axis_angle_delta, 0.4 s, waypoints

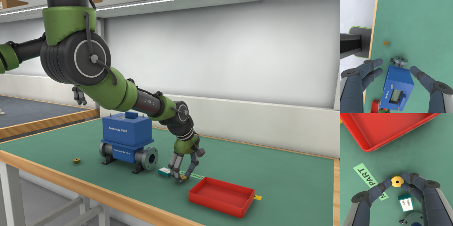R 453 -307 18, 0 9 -100, -89 46 5, 17, tips 0 -17 145, 12 18 146, -12 16 146. L 474 103 247, 0 0 -100, 100 5 0, 58, tips 0 38 145, 12 -37 147, -12 -37 147. Base. Camera -292 -606 404, 89 42 -21, 42 -91 0

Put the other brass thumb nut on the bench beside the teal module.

right position: 0.0 -0.1 0.0; rotation: -0.03 -1.00 0.00 0.9; gripper: 2.2; thumb: 0.0 -0.3 0.0; index: 0.0 0.3 0.0; middle: 0.0 0.3 0.0
left position: 0.0 0.0 0.0; gripper: 5.8; thumb: 0.0 0.0 0.0; index: 0.0 0.0 0.0; middle: 0.0 0.0 0.0
base: 0.0 0.0 0.0
